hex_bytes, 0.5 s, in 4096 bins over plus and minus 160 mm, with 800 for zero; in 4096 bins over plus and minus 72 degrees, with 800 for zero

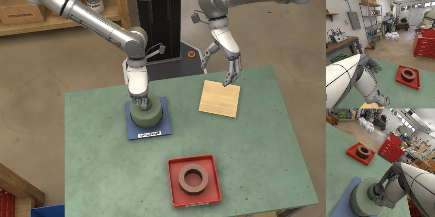R -109 1076 599, -1 100 0, -2 0 -100, 22, tips 14 24 134, 16 78 135, 7 47 80, -11 43 71. L 134 933 612, -31 88 -36, -76 0 65, 79, tips 11 -3 134, 25 -99 136, 6 -99 136, -11 -99 131. Base. Camera 1236, -3 89 46, 100 4 0

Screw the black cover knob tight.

80680F808800800800D757FB7FC8018007BA8018008008008008008007FB7F88018008008003BC800800800800800800800800800800800800800800800
